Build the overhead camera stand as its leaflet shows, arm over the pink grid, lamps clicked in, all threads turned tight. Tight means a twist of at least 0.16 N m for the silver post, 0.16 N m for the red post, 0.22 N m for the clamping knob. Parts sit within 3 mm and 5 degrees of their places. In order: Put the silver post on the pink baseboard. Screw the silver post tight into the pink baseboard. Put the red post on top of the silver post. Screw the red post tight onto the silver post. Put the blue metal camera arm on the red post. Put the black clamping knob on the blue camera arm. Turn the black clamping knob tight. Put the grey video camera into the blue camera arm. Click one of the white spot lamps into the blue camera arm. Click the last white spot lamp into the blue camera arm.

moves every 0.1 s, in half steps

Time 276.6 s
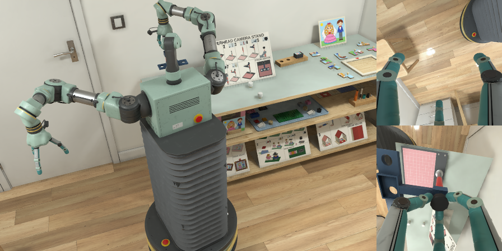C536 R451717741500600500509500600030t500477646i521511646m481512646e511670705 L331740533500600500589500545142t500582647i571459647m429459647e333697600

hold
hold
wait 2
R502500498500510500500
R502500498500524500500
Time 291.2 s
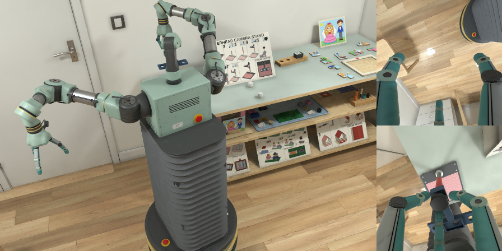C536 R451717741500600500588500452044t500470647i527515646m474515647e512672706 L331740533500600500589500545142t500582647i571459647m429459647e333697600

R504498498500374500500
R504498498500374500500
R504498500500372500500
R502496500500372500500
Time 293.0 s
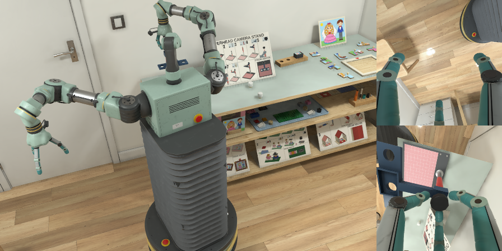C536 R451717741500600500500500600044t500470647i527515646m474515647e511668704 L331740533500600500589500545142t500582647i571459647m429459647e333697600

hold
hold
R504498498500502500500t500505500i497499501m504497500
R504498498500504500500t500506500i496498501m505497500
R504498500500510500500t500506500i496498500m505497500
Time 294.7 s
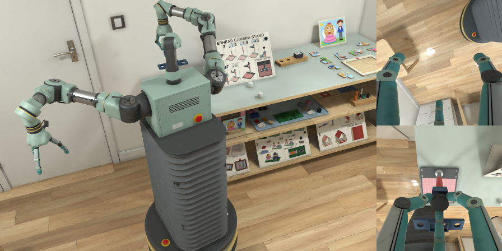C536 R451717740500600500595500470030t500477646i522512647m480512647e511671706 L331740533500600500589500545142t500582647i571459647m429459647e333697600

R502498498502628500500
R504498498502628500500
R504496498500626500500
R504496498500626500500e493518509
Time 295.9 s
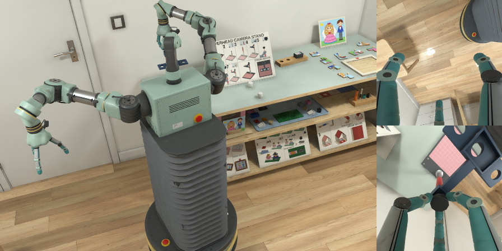C536 R451718741500600500409500459030t500477646i521511647m480512647e511678709 L331740533500600500589500545142t500582647i571459647m429459647e333697600

R504498498500628500500
R504496498500628500500
R504498500500626500500
R504498500500626500500e489524507
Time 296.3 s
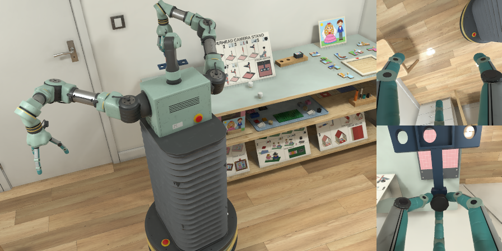C536 R451718741500600500407500537030t500477646i521512647m480511647e511680710 L331740533500600500589500545142t500582647i571459647m429459647e333697600

R504498498500620500500
R502498498500584500500
hold
hold
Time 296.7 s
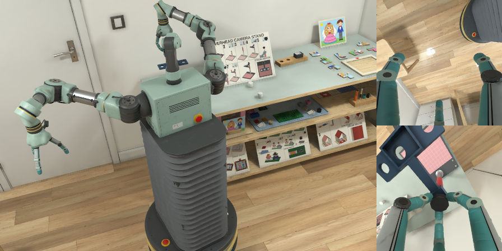C536 R451718741501600500434500575030t500477646i521512647m480511647e510683711 L331740533500600500589500545142t500582647i571459647m429459647e333697600

hold
Rt500518491i476488486m523485486
R504496500500494500500t500506498i491496497m508495497
R504496500500488500500t500499500i501500500m499500500
R504498500500480500500t500498500i502501500m499501500
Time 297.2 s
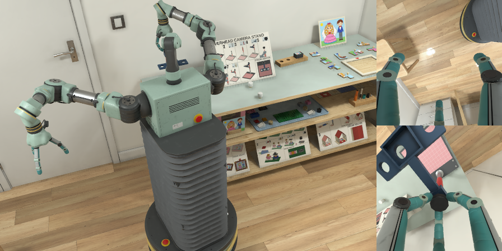C536 R451717741501600500432500573033t500476647i521513647m478511647e510683711 L331740533500600500589500545142t500582647i571459647m429459647e333697600

R504498500500460502500t500497500i503501500m498502500
R504498500500438502500t500497500i504502500m498503500
R504498498500410500500t500495500i504502500m496504500
R502498498500390500500t500497500
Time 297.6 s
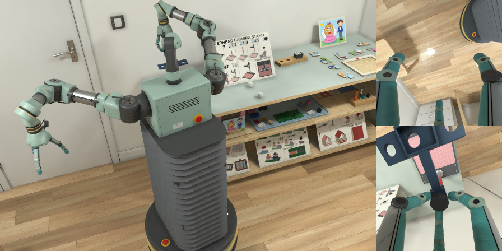C536 R451718741500600500411500545041t500472647i525515647m476514647e511682711 L331740533500600500589500545142t500582647i571459647m429459647e333697600

R502498498500378500500
R502498498498374500500
R504496498500372500500
R504498498500372500500
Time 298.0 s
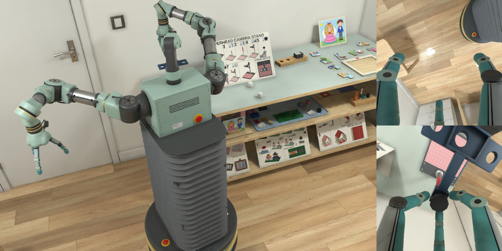C536 R451718741500600500405500468045t500470647i527515647m473516647e511678709 L331740533500600500589500545142t500582647i571459647m429459647e333697600

R504498500500374500500
R502498500500374500500
R502496500500374500500
R504496498500372500500
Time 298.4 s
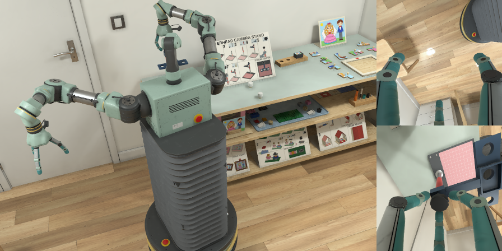C536 R451717741500600500457500410045t500470647i527515647m473516647e511675708 L331740533500600500589500545142t500582647i571459647m429459647e333697600

R504498498500372500500
R504498498498374500500
R502498498498374500500
R504498500500374500500e492500501
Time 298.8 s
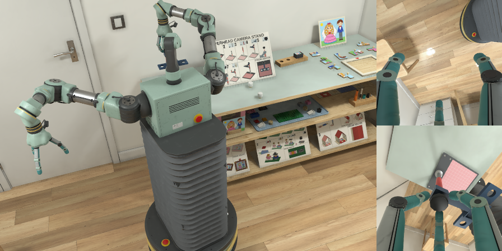C536 R451717741501600500536500407045t500470647i527515647m473516647e511673707 L331740533500600500589500545142t500582647i571459647m429459647e333697600

R502498500500372502500
R504498500500372502500
R504498498498372500500
R504498498500374500500
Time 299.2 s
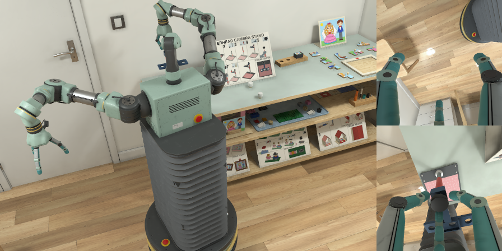C536 R451718741500600500592500461045t500470647i527515647m473516647e511672706 L331740533500600500589500545142t500582647i571459647m429459647e333697600

R502498498500374500500
R504498498500374502500
R504498500500372500500
R504498500500372500500
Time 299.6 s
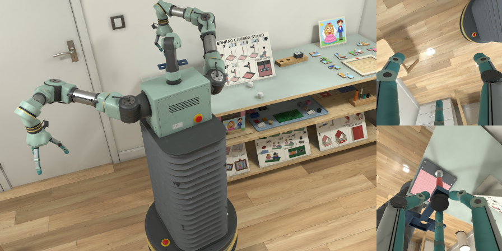C536 R451718741500600500592500540045t500470647i527515647m473516647e511670705 L331740533500600500589500545142t500582647i571459647m429459647e333697600

R502498500500374500500
R502498498498374500500
R504498498498374500500
R504498498498380500500
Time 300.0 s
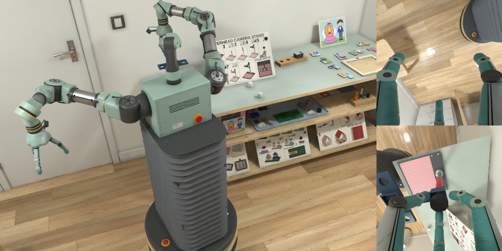C536 R451718741500600500535500594045t500470647i527515647m473516647e511669705 L331740533500600500589500545142t500582647i571459647m429459647e333697600

R504498500500418500500
R504498500500460500500
hold
hold
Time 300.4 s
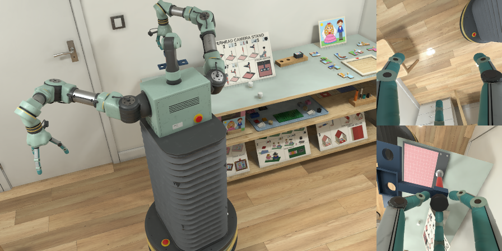C536 R451718741501600500499500600045t500470647i527515647m473516647e511668704 L331740533500600500589500545142t500582647i571459647m429459647e333697600

hold
R502498498500502502500t500506500i495497500m505497500
R502498498500504502500
R504498498500512500500i495497500m505497500
R504498500500520500500t500506500i495497500m506497500
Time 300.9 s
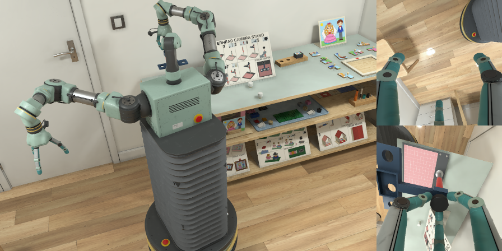C536 R451718740500600500502500600036t500475647i523513647m477513647e511668704 L331740533500600500589500545142t500582647i571459647m429459647e333697600

R504498500500540500500t500501500i495497500m501499500
R502498500500562500500t500509496i488494494m512492494
R502498498500590500500t500518491i477488487m523486487
R502498498502612500500t500526486i469483479m531481479
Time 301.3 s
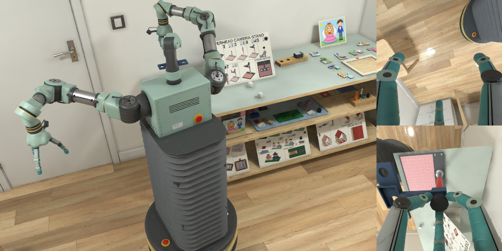C536 R451718741500600500537500593032t500476647i521511647m479513647e511669705 L331740533500600500589500545142t500582647i571459647m429459647e333697600

R504496498502624500500i470484480m530482480
R504496498502626500500
R504496498500626500500t500523488
R504496498500628500500e495516509
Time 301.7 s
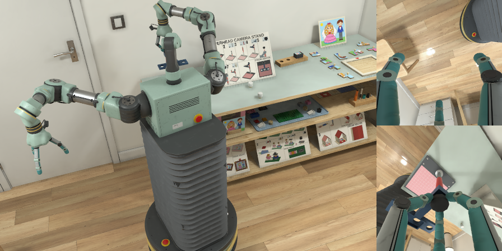C536 R451718740501600500592499540030t500478646i521512646m480513646e511670705 L331740533500600500589500545142t500582647i571459647m429459647e333697600

R504496498500628500500
R504496498500628500500
R502496498502628500500
R502496498502628500500
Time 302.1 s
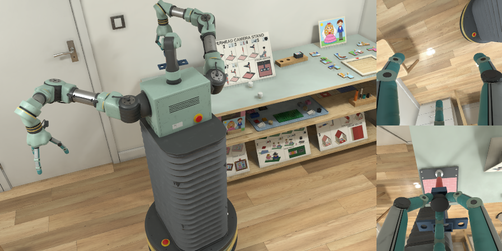C536 R451718741500600500592499461030t500477646i521511646m480512646e511672706 L331740533500600500589500545142t500582647i571459647m429459647e333697600

R502496498502626500500
R504496498500626500500
R504496498500628500500
R502496498500628500500
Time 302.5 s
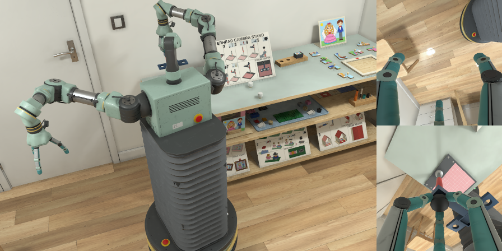C536 R451718741500600500535500407030t500477646i521511646m480512646e511674707 L331740533500600500589500545142t500582647i571459647m429459647e333697600

R502496498500628500500
R502496498500628500500
R502496498500628500500i469485480m528481481
R502496498502626500500
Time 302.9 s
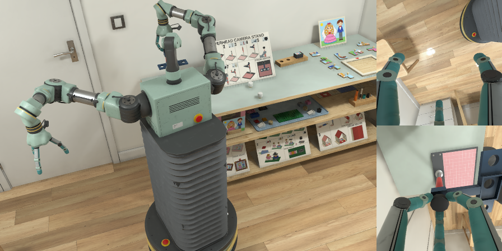C536 R451718741500600500457500410030t500477646i521511646m480512646e511676708 L331740533500600500589500545142t500582647i571459647m429459647e333697600

R502496498502626500500
R502496498500626500500e493522507
R502496498500628500500
R502496498500628500500
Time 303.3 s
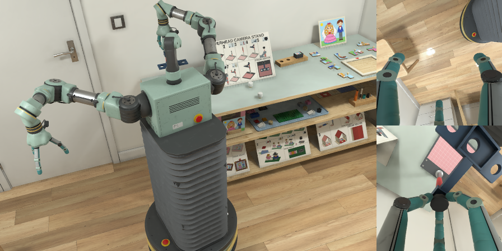C536 R451718741500600500405500468030t500477646i521511646m480512646e511679709 L331740533500600500589500545142t500582647i571459647m429459647e333697600

R502496498500628500500
R502496498500628500500
R502496498500628500500
R502496498502620500500
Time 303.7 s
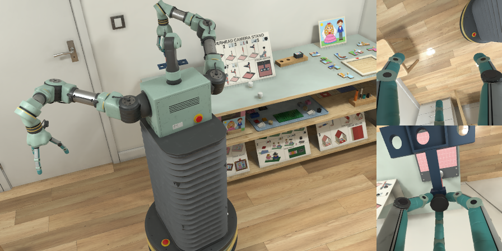C536 R451718741500600500412500547030t500477646i521511646m480512646e510682710 L331740533500600500589500545142t500582647i571459647m429459647e333697600

R502496498502582500500
R502496500500540500500
hold
hold
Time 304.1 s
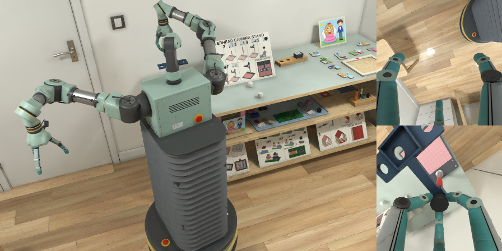C536 R451718741501600500435501576030t500477646i521511646m479512646e510683711 L331740533500600500589500545142t500582647i571459647m429459647e333697600

hold
R504496498500498502500t500512495i483492492m516490492
R504496498500494502500t500499500i499500500m501500500
R504496498500488500500t500499500i501501500m499501500
R502496500500480500500t500498500i502501500m498501500
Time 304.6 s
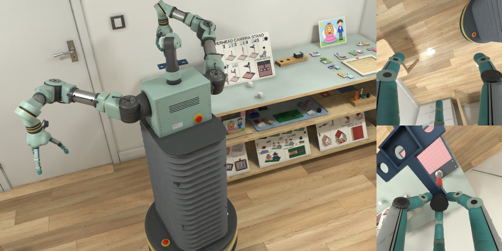C536 R451718741500600500432500574034t500475646i522512647m478512647e510683711 L331740533500600500589500545142t500582647i571459647m429459647e333697600

R502498500500460500500t500497500i503501500m498502500
R502498500500436500500t500495500i504502500m496503500
R504498498500408500500t500495500
R504498498500388500500t500497500m498501500
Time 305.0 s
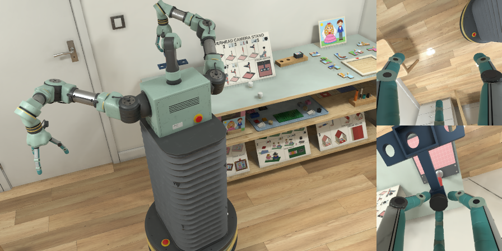C536 R451718741500600500411500545043t500470647i525514647m474515647e510681710 L331740533500600500589500545142t500582647i571459647m429459647e333697600

R504498498500378500500
R504498498500374500500
R504498498500374500500
R502498500500372502500
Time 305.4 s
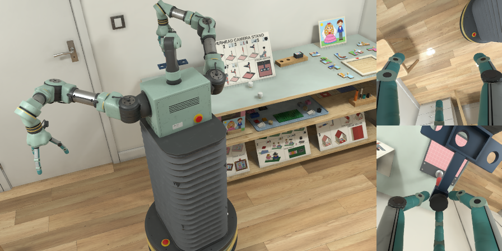C536 R451718741501600500405501468045t500469647i526515647m474515647e511678709 L331740533500600500589500545142t500582647i571459647m429459647e333697600

R502498500498372502500
R504498500498372500500
R504498498500374500500e494494497
R504498498500372500500
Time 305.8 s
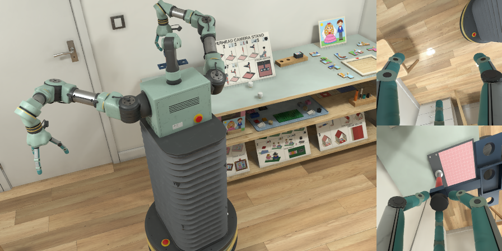C536 R451718741500600500449500414045t500469647i526515647m474515647e511675708 L331740533500600500589500545142t500582647i571459647m429459647e333697600

R504498498500372500500
R504498498500372500500
R502498500500374502500
R502498498500374502500
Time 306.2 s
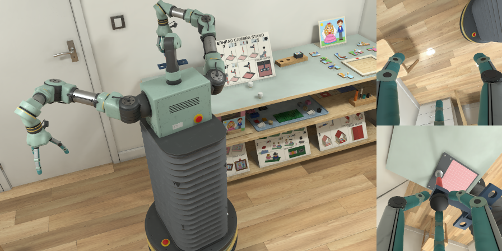C536 R451718740501600500536500407045t500469647i526515647m474515647e511673707 L331740533500600500589500545142t500582647i571459647m429459647e333697600

R504498500500372500500
R504498498500372500500
R504498500500372500500
R502498498498372500500
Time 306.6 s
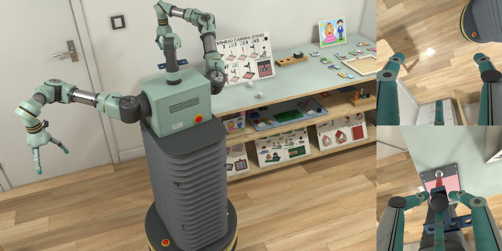C536 R451718740500600500593500462045t500469647i526515647m474515647e511671706 L331740533500600500589500545142t500582647i571459647m429459647e333697600

R504498500500372500500
R502496498500372500500
R504496498500374502500
R504498498498374500500
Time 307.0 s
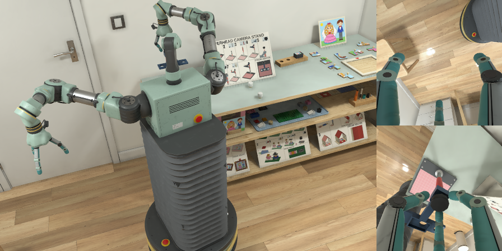C536 R451718740500600500591499541045t500469647i526515647m474515647e511670705 L331740533500600500589500545142t500582647i571459647m429459647e333697600

R504498500498372500500
R502498500500372500500
R502498500500372502500
R504498498500380502500
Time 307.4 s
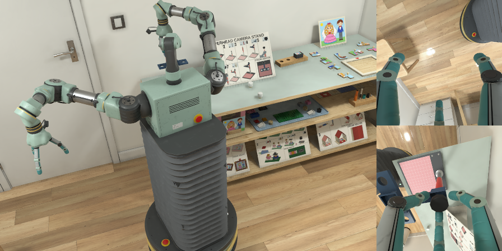C536 R451718741500600500533500594045t500469647i526515647m474515647e511669704 L331740533500600500589500545142t500582647i571459647m429459647e333697600

R504498498500418500500
R504498498500460500500
hold
hold
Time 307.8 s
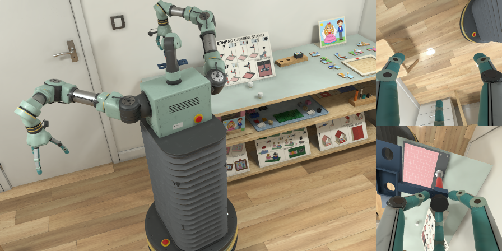C536 R451718740500600500497500600045t500469647i526515647m474515647e511668704 L331740533500600500589500545142t500582647i571459647m429459647e333697600

R504498500
Rt500504500i496498500m505498500
R504498500500502500500t500505500i495497500m505497500
R504498500500506500500t500505500m505497500
R504498498500512500500t500505500i495497500m505497500
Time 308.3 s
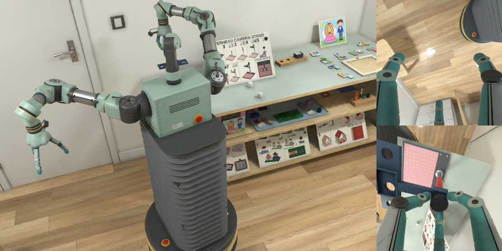C536 R451718741500600500498500600036t500473647i522513647m477513647e511668704 L331740533500600500589500545142t500582647i571459647m429459647e333697600

R502498498500520500500t500505500i495497499m501499499
R502498498500540500500t500504498i493497497m507496497
R502498500500562500500t500513494i482491490m518488490
R504498500500590500500t500517492i477488487m524484486
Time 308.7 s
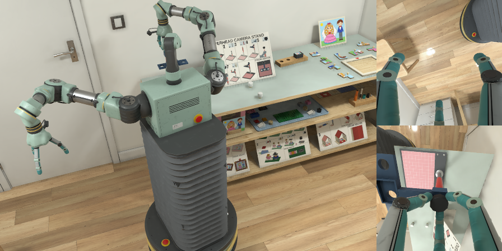C536 R451718741500600500521500598032t500476646i521511646m479513647e511668704 L331740533500600500589500545142t500582647i571459647m429459647e333697600

R504496500500610500500m523485487e497512506
R504496500500620500500t500516493i478490489m522485488
R502496500502624500500
R502496500502626500500i477491489m521485488
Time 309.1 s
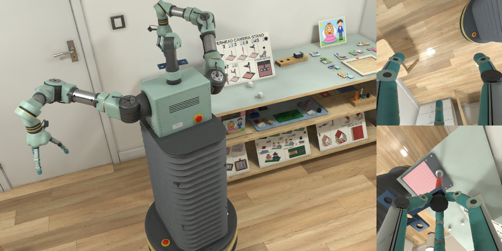C536 R451718741501600500580500560031t500476646i521510646m480513646e511670705 L331740533500600500589500545142t500582647i571459647m429459647e333697600

R504496500502626500500
R504496500500626500500
R504496500500626500500
R504498500502626500500
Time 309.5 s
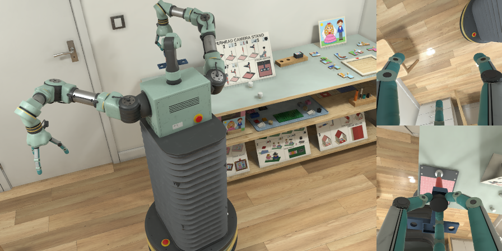C536 R451718741500600499599499484031t500476646i520510646m479513647e511671706 L331740533500600500589500545142t500582647i571459647m429459647e333697600

R504498500502626500500
R504496498502624500500
R504496500500626500500
R506498499500626500500t500518491i475490486m524483485
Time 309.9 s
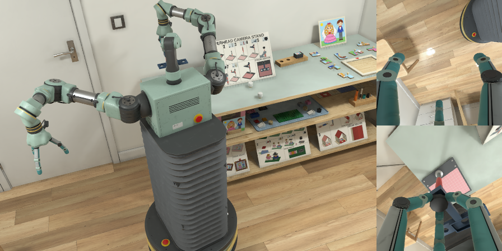C536 R451718741500600500558500419031t500476646i520510646m479513647e511672707 L331740533500600500589500545142t500582647i571459647m429459647e333697600

R506498499500626500500t500516493i477491488m521485487e497518508
R506498497502626500500t500517492i476490487m523484486
R504496498502626500500t500519491i473489485m526482484
R504496498500626500500
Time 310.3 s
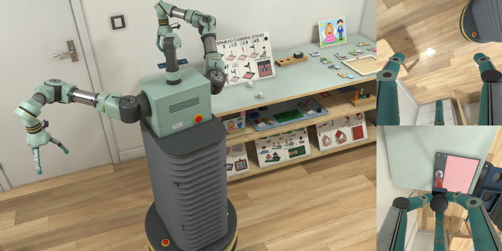C536 R451718741500600500482500402031t500477646i520511646m479513647e512675708 L331740533500600500589500545142t500582647i571459647m429459647e333697600

R504496498500624500500t500520490i472488483m527481482
R504498498500626500500t500522489i470486481m530480480
R504496498500622500500
R504496498500600500500
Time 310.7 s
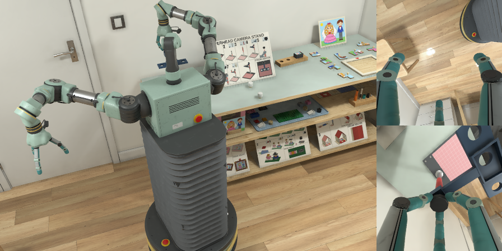C536 R451718741500600500418500443030t500477646i520510646m480513646e512677709 L331740533500600500589500545142t500582647i571459647m429459647e333697600

R504496498500574500500i469487481m529479480
R504496498500556500500
R504496498500550500500i467490481m526477481
R504496498500540500500
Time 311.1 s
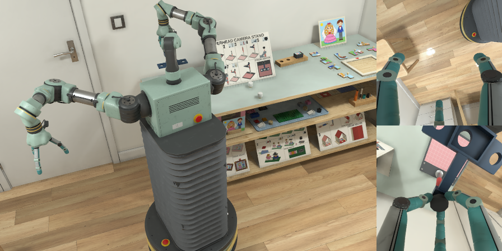C536 R451718741500600500402500481030t500477646i522508646m482515646e512679709 L331740533500600500589500545142t500582647i571459647m429459647e333697600

R504496498500530500500
R504496498500522500500i466492480m525475480
R504496498500518500500
R504498498500498500500
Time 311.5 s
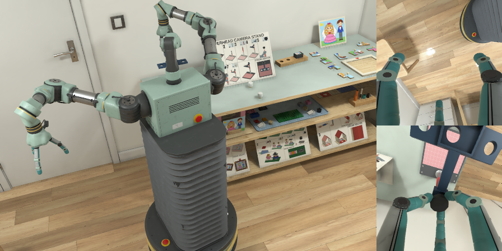C536 R451718741500600500400500496030t500477646i522509646m482515646e512679710 L331740533500600500589500545142t500582647i571459647m429459647e333697600

Ri465493480m524474480
hold
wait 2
R504496500t500518492i471492485m523480485
R504494500t500507497i488497496m508491496
